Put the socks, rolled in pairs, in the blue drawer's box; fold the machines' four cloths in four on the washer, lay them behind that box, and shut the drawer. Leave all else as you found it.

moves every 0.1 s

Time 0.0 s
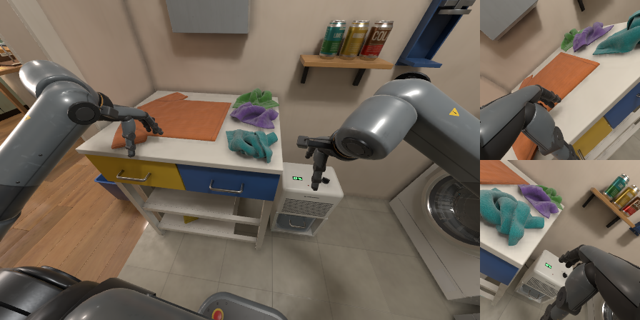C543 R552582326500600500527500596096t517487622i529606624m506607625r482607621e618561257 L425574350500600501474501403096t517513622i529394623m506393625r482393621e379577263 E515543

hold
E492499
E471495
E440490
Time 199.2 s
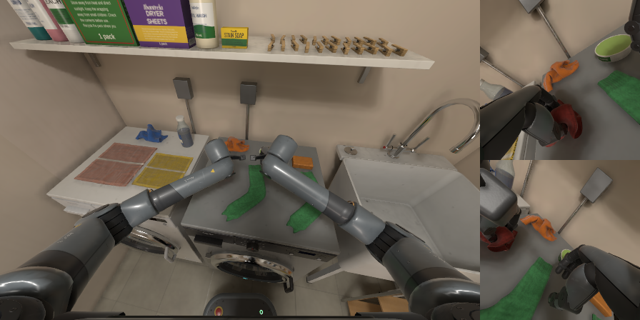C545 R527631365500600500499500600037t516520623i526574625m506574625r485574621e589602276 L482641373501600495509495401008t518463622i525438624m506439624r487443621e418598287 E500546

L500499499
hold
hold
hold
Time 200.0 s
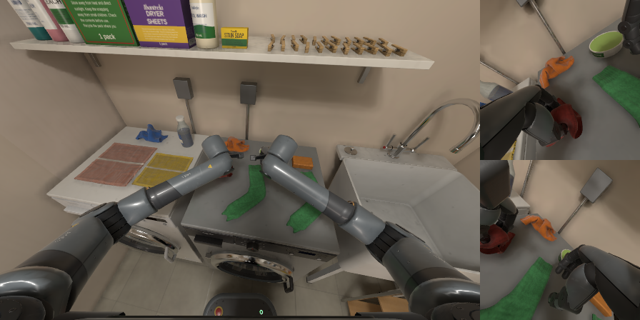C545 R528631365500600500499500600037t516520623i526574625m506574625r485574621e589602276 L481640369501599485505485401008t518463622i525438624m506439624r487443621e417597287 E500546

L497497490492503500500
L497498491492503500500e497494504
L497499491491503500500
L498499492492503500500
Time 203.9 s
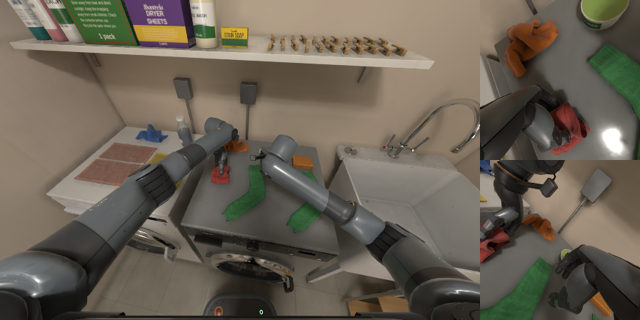C545 R528631365500600500499500600037t516520623i526574625m506574625r485574621e589602276 L478647373498574433497433426028t517475623i526431624m506431624r485431621e446580304 E500546

L500499503502500500500t500500501
L500498504504500500500t500499500
L499498505505500500500t500496500m500501500r500505500
L500499505506500500500t500492499i500503500m500502500
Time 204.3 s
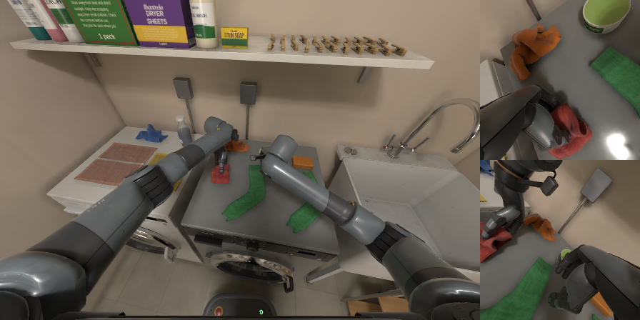C545 R528631365500600500499500600037t516520623i526574625m506574625r485574621e589602276 L478646376498578438497437422026t517474624i525431624m506431624r486433621e444581304 E500546

L500499506508500500500t500493499i500502500
L500499507508500500500t500496499i500502500r500503500
L500499507508500500500m500502500r500503500
L500498507508500499500t500501500m500501500
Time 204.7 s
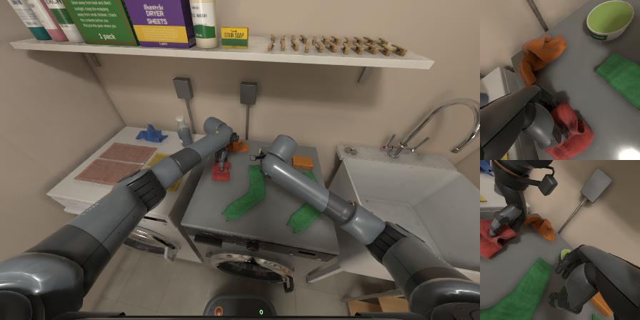C545 R528631365500600500499500600037t516520623i526574625m506574625r485574621e589602276 L478646379498585448497448415019t517469623i525434624m506434624r486437621e439583303 E500546

L501498506507501499500
L500497506507501500500t500503501i500499500m500499500r500498500
L501497506507501500500t500505501i500497500m500497500r499494500
L500497506507502499500t500506500i500496500m500496500r499492500
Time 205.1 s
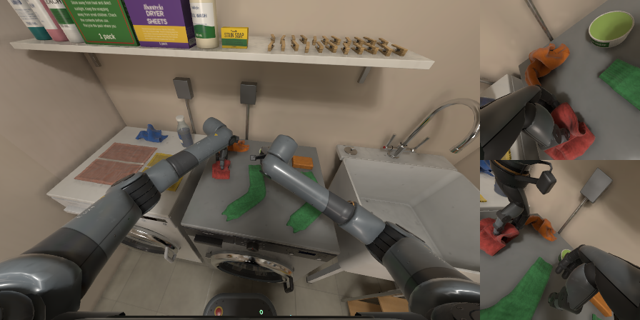C545 R528631365500600500499500600037t516520623i526574625m506574625r485574621e589602276 L479645382498590457495457410024t517473624i525432624m506432624r486435621e435585301 E500546

L500496506506502499500t500505500r499493500
L500494506506502500500
L501493505507503500500t500503500i500498500m500498500r500497500e490499499
L500490502507503499500t500504500i500497500m500496500r500496500
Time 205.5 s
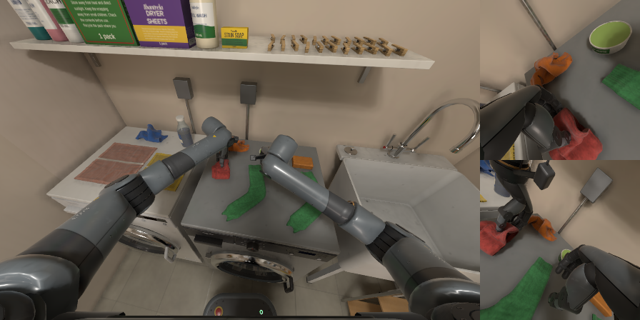C545 R528631365500600500499500600037t516520623i526574625m506574625r485574621e589602276 L478642385497594467491466406032t517477623i526429624m506429624r485428621e431585300 E500546

L500487500506504499500
L499485498506504499500m500498500
L500483498506504499500
L500483497506504499500
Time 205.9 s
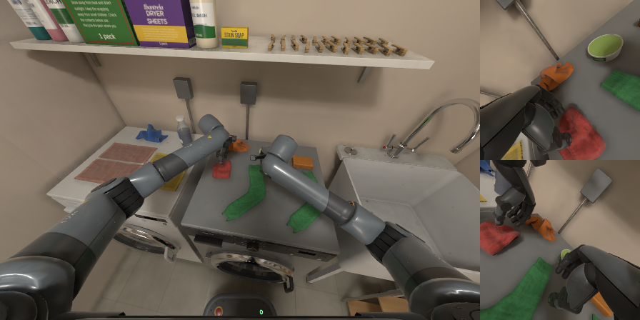C545 R528631365500600500499500600037t516520623i526574625m506574625r485574621e589602276 L479636385497597476485476404037t517480623i526427624m506426624r485426621e425586298 E500546

L500484497506504499500
L500490499
L500497500501501500500
hold
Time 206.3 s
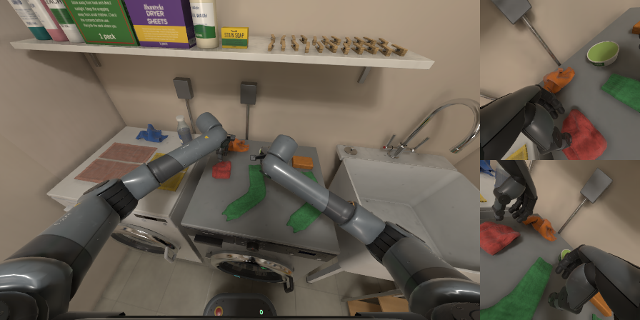C545 R528631365500600500499500600037t516520623i526574625m506574625r485574621e589602276 L478632384496598481482480404037t517480623i526427624m506426624r485426621e422586297 E500546

hold
hold
hold
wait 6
R512500500t500503500i500498500m500496500r500496500 L507497485502505499500t500497500i500502500m500503500r500503500
